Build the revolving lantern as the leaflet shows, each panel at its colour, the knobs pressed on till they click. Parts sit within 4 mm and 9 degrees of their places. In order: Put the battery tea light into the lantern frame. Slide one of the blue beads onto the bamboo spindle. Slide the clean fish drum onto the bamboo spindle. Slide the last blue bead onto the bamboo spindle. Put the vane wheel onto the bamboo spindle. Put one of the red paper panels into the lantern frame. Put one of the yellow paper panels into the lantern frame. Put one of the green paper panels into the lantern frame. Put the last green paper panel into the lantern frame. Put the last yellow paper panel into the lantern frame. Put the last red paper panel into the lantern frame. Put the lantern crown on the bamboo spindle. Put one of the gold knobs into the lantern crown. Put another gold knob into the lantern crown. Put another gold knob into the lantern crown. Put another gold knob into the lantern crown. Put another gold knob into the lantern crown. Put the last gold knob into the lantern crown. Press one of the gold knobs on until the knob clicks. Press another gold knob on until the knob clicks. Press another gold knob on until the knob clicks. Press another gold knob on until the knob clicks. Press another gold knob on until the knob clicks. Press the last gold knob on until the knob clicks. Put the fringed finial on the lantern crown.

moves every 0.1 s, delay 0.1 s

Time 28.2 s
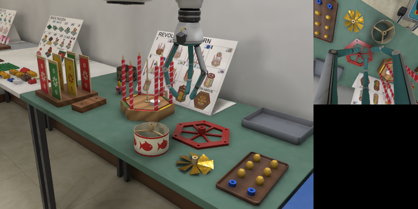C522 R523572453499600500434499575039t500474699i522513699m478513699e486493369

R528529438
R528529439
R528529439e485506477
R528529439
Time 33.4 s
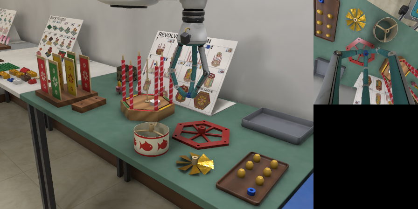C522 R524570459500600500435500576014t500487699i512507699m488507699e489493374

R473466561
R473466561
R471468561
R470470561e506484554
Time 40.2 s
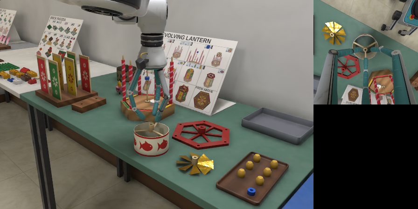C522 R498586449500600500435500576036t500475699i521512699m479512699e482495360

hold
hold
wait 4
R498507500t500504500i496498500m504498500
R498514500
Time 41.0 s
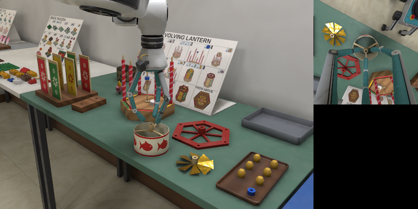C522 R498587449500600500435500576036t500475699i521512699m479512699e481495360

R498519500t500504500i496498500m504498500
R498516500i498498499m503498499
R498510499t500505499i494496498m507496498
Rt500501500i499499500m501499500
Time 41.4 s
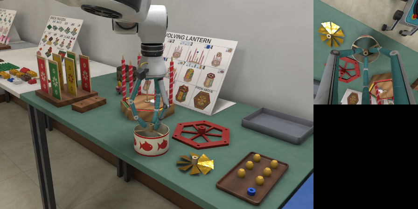C522 R498593449500600500435500576025t500480699i516509699m484509699e482495361

R499500500t500504499i495497499m504497499
Rt500499501i503502502m497502502
Rm497502501
Rt500498501
Rt500505500i496498500m504498500
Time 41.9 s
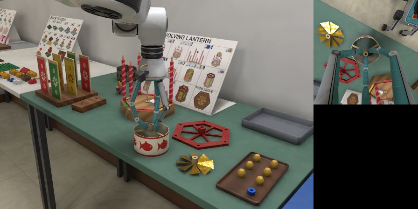C522 R498594449500600500435500576023t500482699i515509699m485509699e482495361

Rm504497500
Rm504497500
Rt500504499i494497498m505497498
R498495500t500507498i491494497m509495497
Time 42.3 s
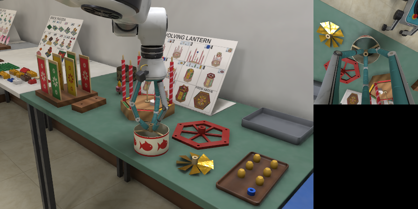C522 R498594449500600500435500576015t500486700i512507700m488507700e482495361

R498489501i492495497
R498480504
R496469509t500505498m506496498
R494459516i495497498m505497498
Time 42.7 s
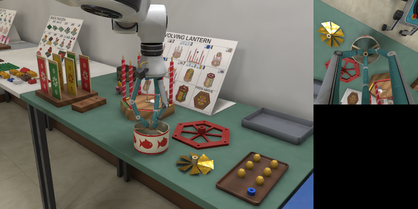C522 R498591449500600500435500576012t500488699i511506699m489506699e482495361

R491449525500499500500t500504499m504497499
R489444532m505497498
R488441536499498500500t500506498i493496497m507496497
R487441538t500505498i494496498
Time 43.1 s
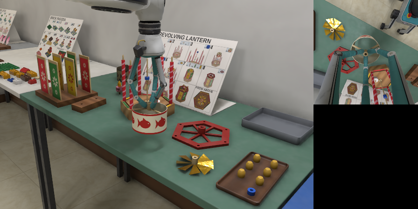C522 R496579454500600500435500576013t500488699i511506699m489506699e484494365

R487441539m505496498
R487441539500499500500i493496498m506496498
R487441540500498500500t500506498i492495497m507495497
R488443541
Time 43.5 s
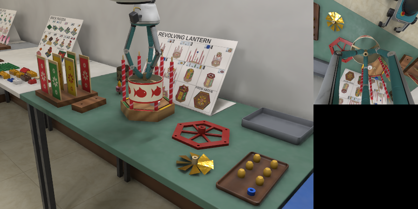C522 R493560467500600500434500575012t500488699i511506699m489506699e490491377

R488445544
R491451548500499500500
R495459554
R500472560
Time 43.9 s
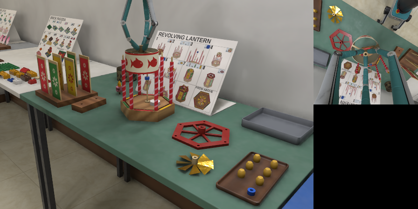C522 R489542481500600500432500574012t500488699i510506699m489506699e494486394

R504485566500501500500
R506501564
R506516558501502500500
R505531547501502499500
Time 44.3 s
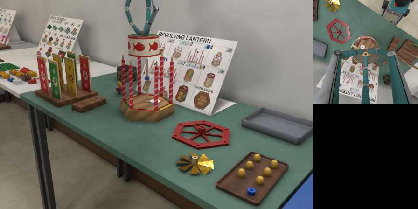C522 R491533503499600499432500574012t500488699i510506699m489506699e495483415

R504543534501502499500
R502544523501502499500
R500536513e498487506
R499523507
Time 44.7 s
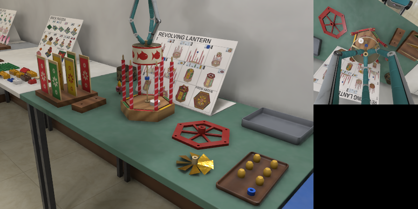C522 R493545517500600499434500575012t500488699i510506699m489506699e494487426

hold
hold
hold
hold
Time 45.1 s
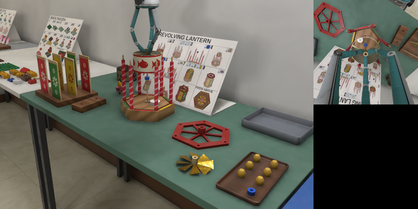C522 R493551519500600500435500576012t500488699i510506699m489506699e494482427

hold
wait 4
R498502499
R498506498501500501500
R498509498
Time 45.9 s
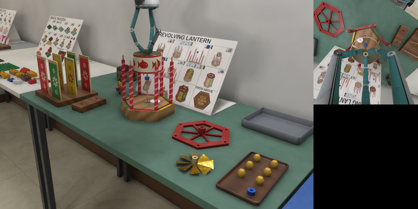C522 R493552519500600500435500576012t500488699i510506699m489506699e494483427

R499510498
R499512499
R498517500
R498524500
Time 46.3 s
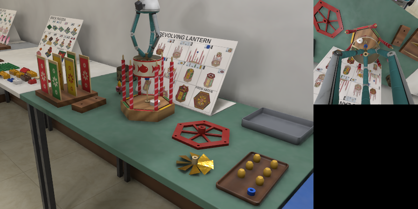C522 R493555518499600501435499576012t500488699i510506699m489506699e494484425

R498529500
R499532500
R498531500
R498525500
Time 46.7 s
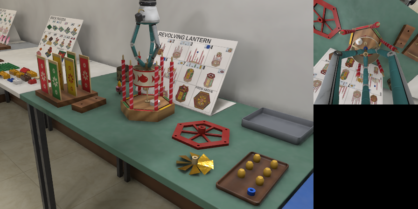C522 R493566518499600501435499576012t500488699i510506699m489506699e494488426

R498518500
hold
R499504499
hold
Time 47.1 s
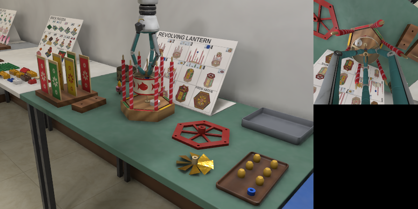C522 R493572518499600501435499576012t500488699i510506699m489506699e495492426

hold
hold
R498498500t500505499i494496498m505496498
Rt500502499i498499499m502499499
R498497500t500499500i501500500m499500500
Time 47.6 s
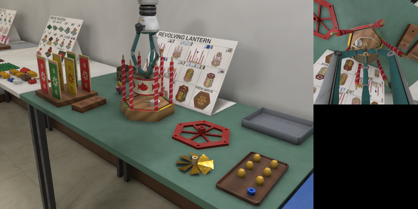C522 R493572518499600501435499576012t500488699i511506699m489506699e495492426

Rt500499500i501501500m499501500
Rt500498500i502501500m499501500
R499497500t500497500i502501500m498501500
R499492500t500494500i505503500m495503500
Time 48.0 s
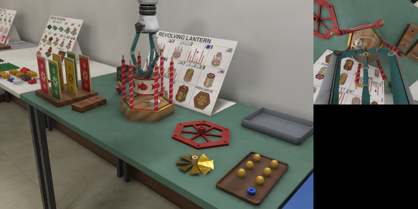C522 R493572518499600501435499576017t500486699i512508699m487507699e495492426

R499484500t500490500i509505500m491505500e500492498
R499470499e500486497
R499459499
R499455497500501500500
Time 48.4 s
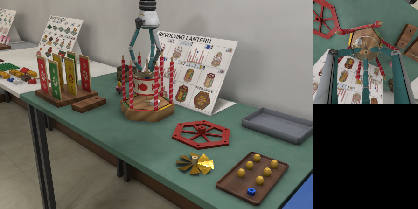C522 R493566518499600501435499576036t500475699i521512699m479512699e495490426

R501459494
R508467481500503500500
R515474467500505500500
R522485452500507500500
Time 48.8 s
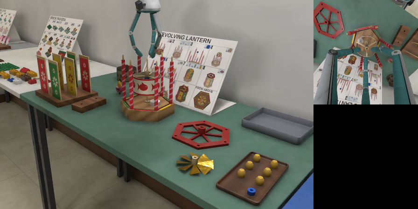C522 R494554515499600501436498577038t500475699i522513699m478512699e495485423

R526495443500509500500e503503446
R528506439499510500500e501505442
R529513438499510500500
R528518440499510500500
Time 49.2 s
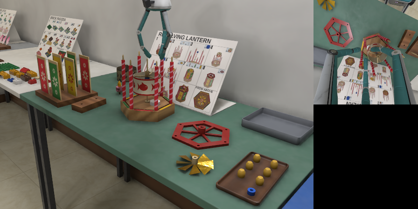C522 R503553497499600501444498583038t500475699i522513699m478512699e495485407

R529521441499511500500
R529523442499511500500
R529524442499511500500
R529525442499511500500e487510454
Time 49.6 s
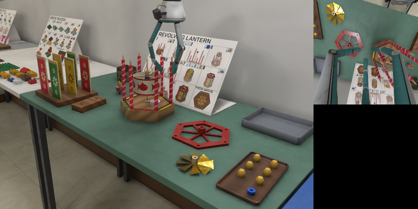C522 R513560478499600501454499589038t500475699i522513699m478512699e493489389

R529525442500511499500
R530525442500511499500
R529525442500511499500
R530524442499511500500
